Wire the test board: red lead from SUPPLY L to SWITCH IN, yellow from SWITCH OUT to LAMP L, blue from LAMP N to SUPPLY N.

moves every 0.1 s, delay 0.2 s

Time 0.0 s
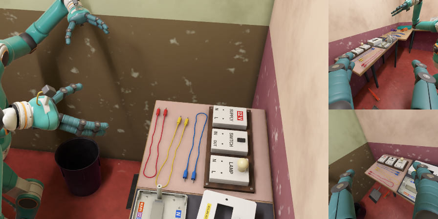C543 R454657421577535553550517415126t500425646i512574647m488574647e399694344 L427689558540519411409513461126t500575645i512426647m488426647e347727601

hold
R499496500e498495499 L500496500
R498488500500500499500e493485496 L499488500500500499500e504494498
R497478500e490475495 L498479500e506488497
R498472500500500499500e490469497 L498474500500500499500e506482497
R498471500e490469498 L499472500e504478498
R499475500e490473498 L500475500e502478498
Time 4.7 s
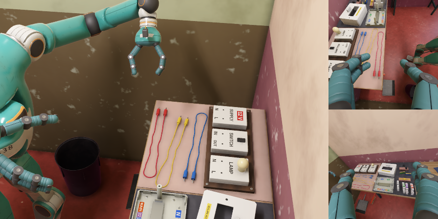C543 R444639371592535516510517402126t500425646i512574647m488574647e353673326 L485699514499575434401508510064t500546646i512465647m488465647e427692582

L509526506519500500500t500489500i500513500m500513500
L508527506519500500500t500488500i500506500m500506500
L508527506519500499500t500487499i500505499m500505499
L508527506518500499500t500486499
L508527505518500500500t500496499i500505499m500505499
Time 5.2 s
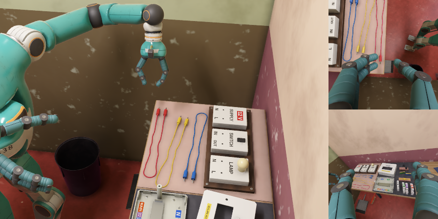C543 R444639371592535516510517402126t500425646i512574647m488574647e353673326 L490714518499593464401504513033t500530646i512480647m488480647e431682581

L507526505517499500500t500490496i500511497m500511497
L506524503514500499500t500498500i500501500m500501500
L503522502511500499500t500490497i500504498m500504498
L501517500508500500500t500502502i500495502m500495502
L500513500505500500500t500499500i500500501m500500501
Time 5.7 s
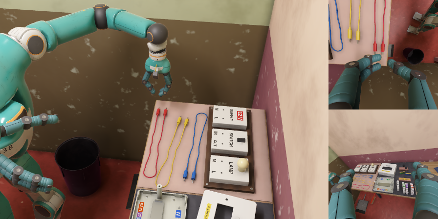C543 R444639371592535516510517402126t500425646i512574647m488574647e353673326 L494728522500600493401501513014t500518644i512487645m488487645e438681576

L500508500t500503502i500496502m500496502
L500504500501500500500
hold
hold
hold
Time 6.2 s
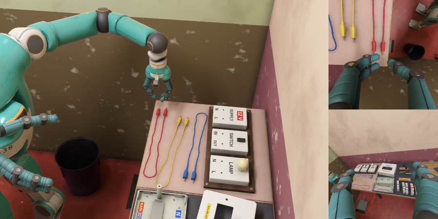C543 R444639371592535516510517402126t500425646i512574647m488574647e353673326 L494733522500600500401500513017t500518645i512484647m488484647e441683574

L500505494
L500511489
L499517484
L499520483
L500519487
L500517494
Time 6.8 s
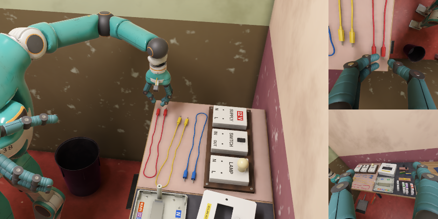C543 R444639371592535516510517402126t500425646i512574647m488574647e353673326 L494737518499600500401499513018t500518645i512483647m488483647e442687571

L499515498
L499512500
L500508500
L500505500
Lm500498500
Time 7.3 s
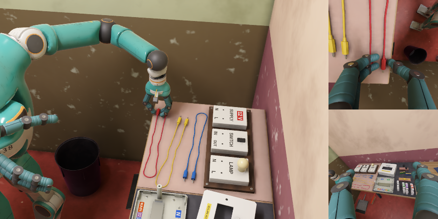C543 R444639371592535516510517402126t500425646i512574647m488574647e353673326 L493746514499600500401499513018t500518645i512483647m488484647e443692569

hold
Li500499500m500497500
L500502500500500500500m500496501
hold
L500501502
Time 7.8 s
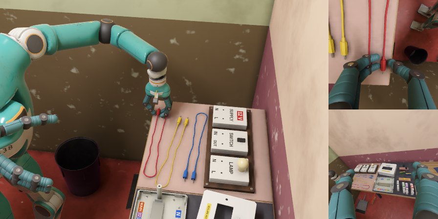C543 R444639371592535516510517402126t500425646i512574647m488574647e353673326 L494747514500600500401500513017t500518645i512484646m488485646e443693569

L500500503m500495501
L500501502m500496501
L500503501m500497501
Lt500496500i500503500m500502501
Lt500495500i500504500m500504500
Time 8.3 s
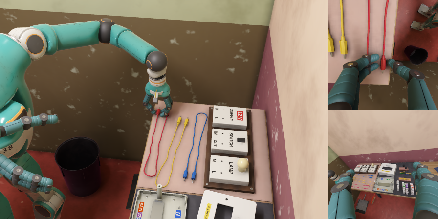C543 R444639371592535516510517402126t500425646i512574647m488574647e353673326 L494747515500600500401500513018t500518645i512483646m488482646e442692570

Lt500495500
Lt500500499i500504500m500505500
Lt500500499i500504500
Li500504500
Li500504500m500506500
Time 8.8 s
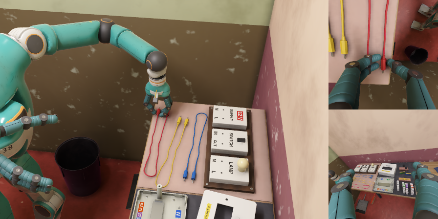C543 R444639371592535516510517402126t500425646i512574647m488574647e353673326 L494747515501600500401501513015t500517646i512487646m488483647e442692570

Lt500499500i500504500
Li500504501m500506500
Li500504500m500507499
Li500501500m500507499
Lm500508499
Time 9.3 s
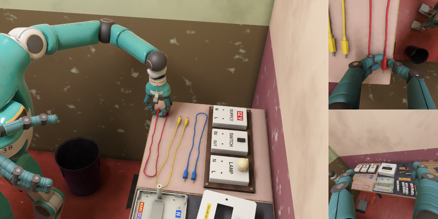C543 R444639371592535516510517402126t500425646i512574647m488574647e353673326 L494747515501600500401501513012t500518646i512492647m488485648e442692569

hold
Lm500508499
L497505501m500509499
hold
Lt500497499i500503499m500506498
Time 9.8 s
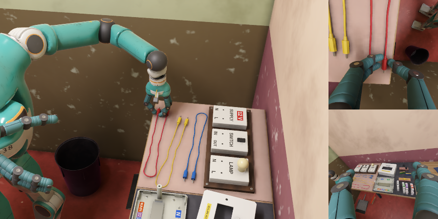C543 R444640371592535516510518402126t500425646i512574647m488574647e353673326 L494746515502600500401502513011t500518646i512493647m488486648e442692569

Lt500491497i500507497m500510495
Lt500486495i500511495m500514494
Lt500486494i500512494m500512495
Li500511495m500512495
L499500500
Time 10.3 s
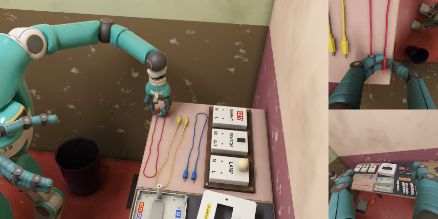C543 R444640371592535516510518402126t500425646i512574647m488574647e353673326 L494747515501600500401501513006t500515645i512494647m488490647e442692570

L499496500i500511495
L501490500498499499500
L503484500496497497500
L506482499493495496500
L509482498490493494500
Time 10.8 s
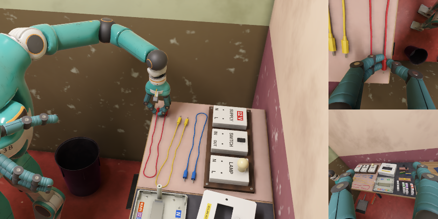C543 R444639371592535516510517402126t500425646i512574647m488574647e353673326 L494745515501600499401501512005t500515645i512494646m488491647e442691570

L512483498489491492500
L513484498488491491500
L513485497486491491500
L512485497486490490500
L513485497487490490500
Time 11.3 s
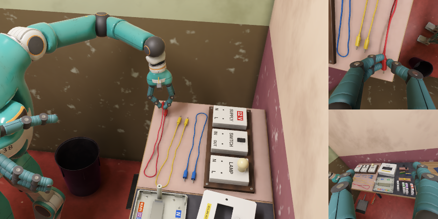C543 R444639371592535516510517402126t500425646i512574647m488574647e353673326 L499735514515597483401514498005t500515645i512494646m488491647e437688575

L513485497487490490500
L513485497487490491500
L513485497487490491500
L513485497486491490500
L513487497486491490500
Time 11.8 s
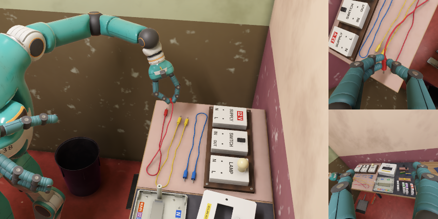C543 R444639371592535516510517402126t500425646i512574647m488574647e353673326 L506728512534588466407527477005t500515645i512494646m488491647e430691581

L514489497487490491500
L515492496487490491500
L517497495487490491500
L519502495487489491500
L521505494487489491500
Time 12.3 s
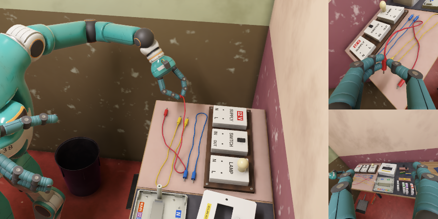C543 R444639371592535516510517402126t500425646i512574647m488574647e353673326 L515720509557568453420534451005t500515645i512494646m488491647e424701581

L521506494487489490500
L521506494487489490500
L521506494486490491500
L521506494486490491500
L521506494487489491500
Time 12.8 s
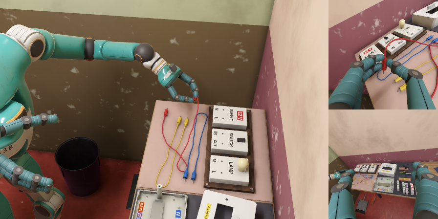C543 R444639371592535516510517402126t500425646i512574647m488574647e353673326 L526721506576545453438532429005t500515645i512494646m488491647e421718572

L521506494487489491500
L522506494487489491500
L521507495488489492500
L521508495489489492500
L520508495491490493500
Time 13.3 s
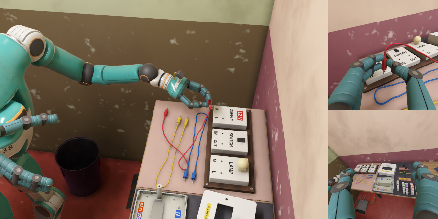C543 R444639371592535516510517402126t500425646i512574647m488574647e353673326 L538724503590520461457520412005t500515645i512494646m488491647e419735553

L518509495493490494500
L515507496494491495500
L512507497495493497500
L508504498497496498500
L504502499499498499500
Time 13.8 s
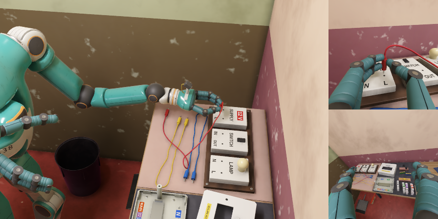C543 R444639371592535516510517402126t500425646i512574647m488574647e353673326 L548728501597503476476509403005t500515645i512494646m488491647e420744530

hold
hold
hold
hold
L500504500498500500500
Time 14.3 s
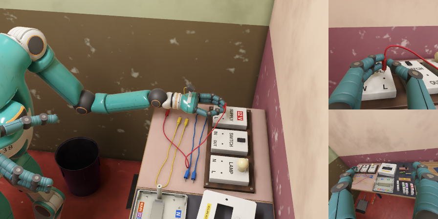C543 R444639371592535516510517402126t500425646i512574647m488574647e353673326 L551729500598501480480507402005t500515645i512494646m488491647e421744525

L500507501496500501500
L499508501496500501500
L499507501496500501500
L500506500
L502503500
L502502499
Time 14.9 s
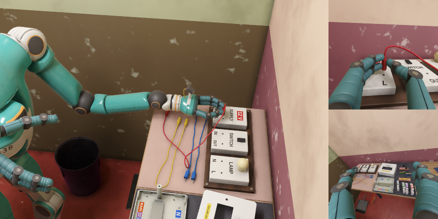C543 R444639371592535516510517402126t500425646i512574647m488574647e353673326 L550732501598501480480501402005t500515645i512494646m488491647e420745524

L502502499
L501503500
L501503500
L500503500
L500503500
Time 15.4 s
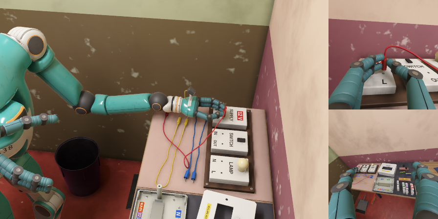C543 R444639371592535516510517402126t500425646i512574647m488574647e353673326 L551734500598501480480501402005t500515645i512494646m488491647e421744524

hold
hold
hold
hold
hold
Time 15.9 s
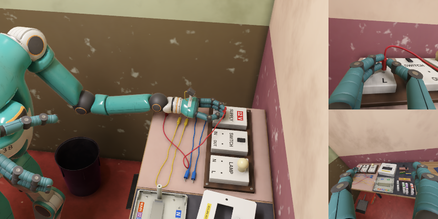C543 R444639371592535516510517402126t500425646i512574647m488574647e353673326 L551735500598501480480501402005t500515645i512494646m488491647e420744524

L500503500499500500500t500485493i500513494m500513494
L499506500t500481491i500516492m500516493
L500509500499500501500m500517492
L500510499500500502500i500516492
L501512499
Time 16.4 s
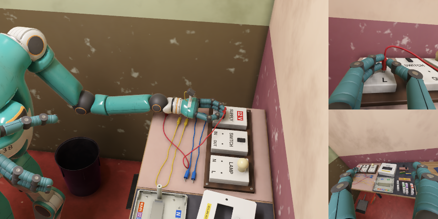C543 R444639371592535516510517402126t500425646i512574647m488574647e353673326 L551735501598500480480500402005t500514645i512494646m488491646e420745524

L501514499501500503500
L501515499
L500514499
L500514499500500503500
hold
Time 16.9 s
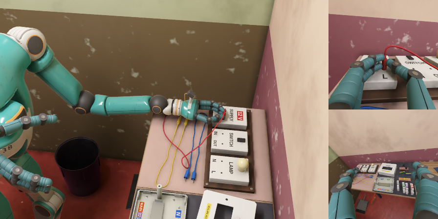C543 R443639371592535516510517402126t500425646i512574647m488574647e353673326 L551737501598501480480500402004t500514645i512495646m488491646e420744524

hold
hold
L501514499
hold
hold
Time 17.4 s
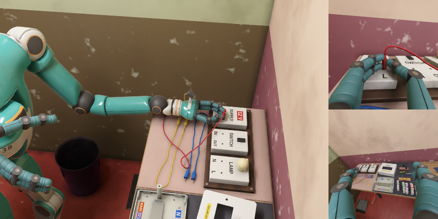C543 R443640371592535516510518402126t500425646i512574647m488574647e353673326 L551737501598501480480500402004t500514645i512495646m488491646e420745524

hold
L501510499
L500506499501500502500
L500502499500500501500
L500499499500500500500
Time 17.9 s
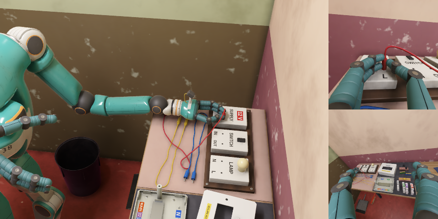C543 R443639371592535516510517402126t500425646i512574647m488574647e353673326 L551737501598501480480499402004t500514645i512495646m488491646e420745524

L500499500
hold
L500499499t500483492i500514493m500515493
hold
hold
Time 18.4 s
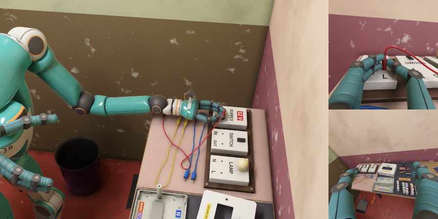C543 R444639371592535516510517402126t500425646i512574647m488574647e353673326 L551737501598501480480500402004t500514645i512495646m488491646e420745524

Lt500482491i500515493m500516493
Lt500483493i500513494m500514494
L500501500t500491496i500503497m500505497
Lt500501500i500492500m500496499
Lt500504501i500489501m500492500
L498501501i500489501m500493500
L494500502t500504501
L489498503500501500500t500501500i500497500m500498500
L483495504502502501500
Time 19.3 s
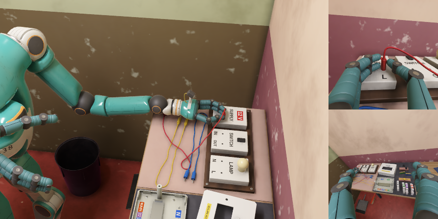C543 R444639371592535516510517402126t500425646i512574647m488574647e352673326 L551737500598501480480500402015t500517645i512485647m488485646e420745524

L480491506504503503500i500501500
L480488507507506505500e491497533
L481486506510509507500e498490546
L482485506512510509500e503483551
L483484506513511509500e507477551
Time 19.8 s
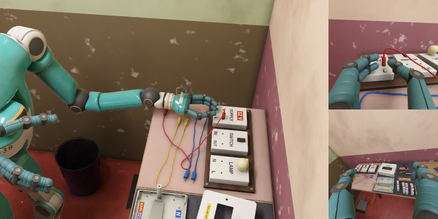C543 R444639371592535516510517402126t500425646i512574647m488574647e353673326 L542733503597506475475505403018t500518645i512483647m488483647e414746532

L484483506513512509500
L484485506513512510500
L484485506513511510500
L484488505513511510500
L484493506513512510500
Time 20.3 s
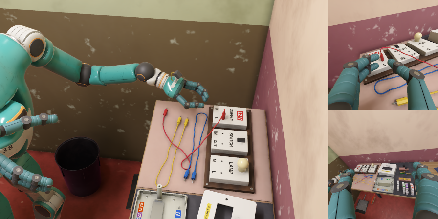C543 R444639371592535516510517402126t500425646i512574647m488574647e353673326 L533725506587529461455520413018t500518645i512483647m488483646e417733558

L486496506513512509500
L487500507513511509500
L487503507513511510500
L487503507513511510500
L488502506513511509500
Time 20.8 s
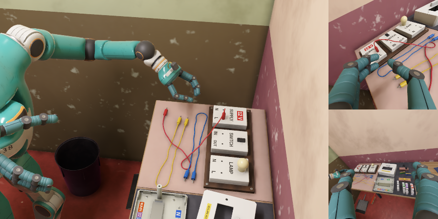C543 R444639371592535516510517402126t500425646i512574647m488574647e353673326 L524722509571554455434530431018t500518645i512483647m488483646e422715574

L488502506513512509500
L487503506513512510500
L487503506513511510500
L488503506514511509500
L488504506514511509500
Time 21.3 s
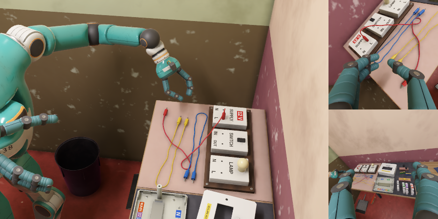C543 R444639371592535516510517402126t500425646i512574647m488574647e353673326 L517724513550575458416530455018t500518645i512483647m488483646e428700579

L487504506513511510500
L487503506513511510500
L487503506513511510500
L488503506513511509500
L488504505513511509500
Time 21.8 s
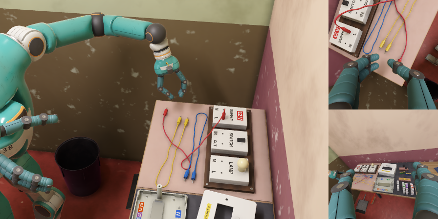C543 R444639371592535516510517402126t500425646i512574647m488574647e353673326 L510726516530590469406524477018t500518645i512483647m488483646e434689578

L488505505513511509500
L490508504512510509500
L493511502511509508500
L496512501508507506500
L498512500506505504500
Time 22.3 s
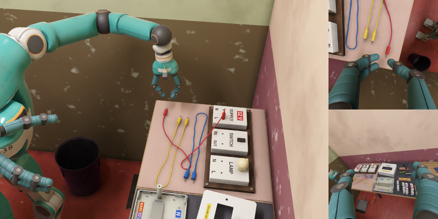C543 R444639371592535516510517402126t500425646i512574647m488574647e353673326 L502729520508599490400508503018t500518645i512483647m488483646e441685573

L500510500504503502500
L500507500
hold
L500501500500500501500
hold
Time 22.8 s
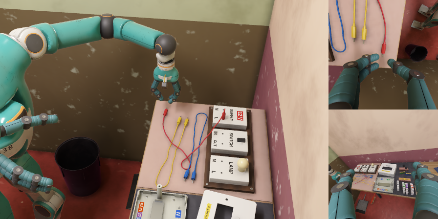C543 R444639371592535516510517402126t500425646i512574647m488574647e353673326 L501734520500600499401500512018t500518645i512483647m488483646e445687569

L500500499500500500500
hold
hold
L500505496500502500500
L499511492500504500500
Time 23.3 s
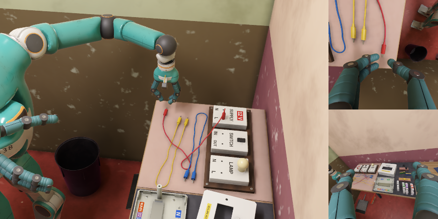C543 R444639371592535516510517402126t500425646i512574647m488574647e353673326 L501734520500600500401500512018t500518645i512483647m488483646e445687569

L498517487500506500500
L499519486500507500500
L499518490500505500500
L500515496
L499513499
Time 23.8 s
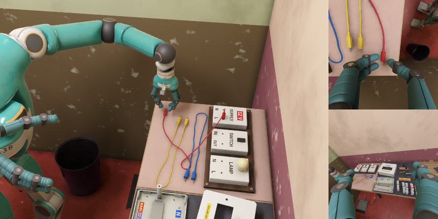C543 R444639371592535516510517402126t500425646i512574647m488574647e353673326 L500741515500600500402500520018t500518645i512483647m488483646e446691566

L499512500
L500508500
L501504500
hold
hold
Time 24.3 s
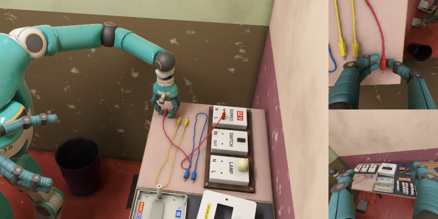C543 R444639371592535516510517402126t500425646i512574647m488574647e353673326 L500747514500600500402500522018t500518645i512483647m488483646e446694565

L500504500t500495500i500505500m500504500
hold
Lm500505500
Lt500494499i500506499m500505500
Lt500494500i500505500m500505500
Li500505500m500505500
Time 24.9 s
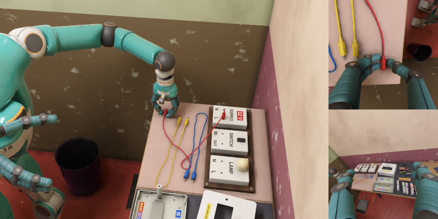C543 R443639371592535516510517402126t500425646i512574647m488574647e353673326 L500747514500600500402500522013t500517646i512487647m488486646e446694565

L502504500500500499500t500494499i500505500m500499500
L502505500t500497499i500503500m500501500
Lt500492496i500503498m500505498
Lt500486494i500507496m500509496
Lt500482492i500509495m500511495
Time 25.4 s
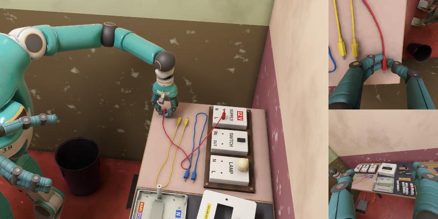C543 R443639371592535516510517402126t500425646i512574647m488574647e353673326 L500747514499600500402499522009t500516647i512492647m488489647e446694565

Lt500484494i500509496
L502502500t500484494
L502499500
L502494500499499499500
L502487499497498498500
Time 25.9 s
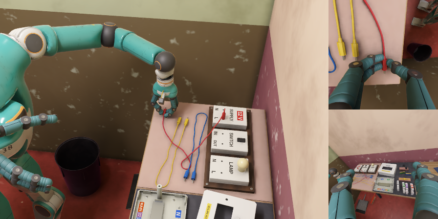C543 R443639371592535516510517402126t500425646i512574647m488574647e353673326 L500747514500600500402500522005t500514645i512493646m488491646e446694565

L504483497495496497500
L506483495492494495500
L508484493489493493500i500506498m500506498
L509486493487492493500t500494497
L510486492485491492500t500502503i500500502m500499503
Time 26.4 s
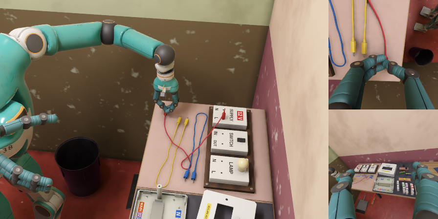C543 R444639371592535516510517402126t500425646i512574647m488574647e353673326 L502740513505600493401506516000t500505642i512497644m488497644e445692567

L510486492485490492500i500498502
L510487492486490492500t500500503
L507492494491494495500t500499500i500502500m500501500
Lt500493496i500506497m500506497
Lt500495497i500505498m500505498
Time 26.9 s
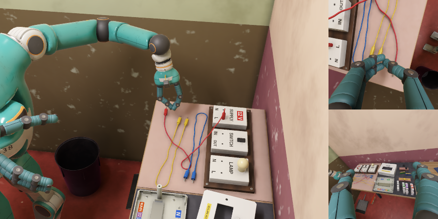C543 R444639371592535516510517402126t500425646i512574647m488574647e353673326 L507733509520594472402520498000t500507645i512496646m488496646e439693573

L500500500t500499499i500502499m500502499
L499500501501500501500t500501500i500499500m500499500
L498500503503501502500t500506501i500493501m500494501
L497501507505503503500t500510501i500488501m500488501
L495502510508504505500t500511501i500487501m500487501
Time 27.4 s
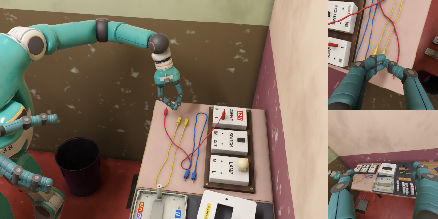C543 R444639371592535516510517402126t500425646i512574647m488574647e353673326 L508732508523592469403522494000t500506644i512497646m488496646e438693573

L493503513510504506500i500491500m500491500
L493503514512505507500
L492503515513506508500
L493503515513506508500
L493503513511505507500
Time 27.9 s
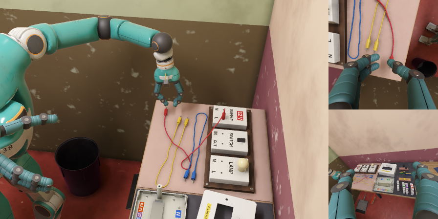C543 R444639371592535516510517402126t500425646i512574647m488574647e353673326 L505733514511598484401512505017t500518646i512484647m488484647e441689572

L494502510509503505500
L496501507506502504500
L498501504503501502500
L499501501501501501500
hold
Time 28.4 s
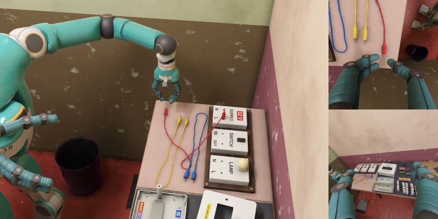C543 R444639371592535516510517402126t500425646i512574647m488574647e353673326 L502734520500600499401501513018t500518646i512483647m488483647e445687569

L500500500
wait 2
L500503498
L500508494500499500500
L499514489
L499519487500498500500
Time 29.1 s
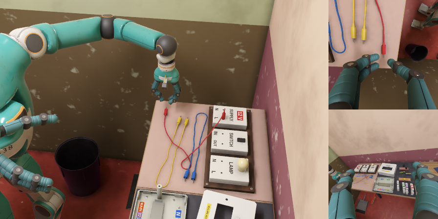C543 R444639371592535516510517402126t500425646i512574647m488574647e353673326 L501735520500600500401500513018t500518646i512483647m488483647e445687568

L499520489
L499517494
L499514498
L500512500
L500509501
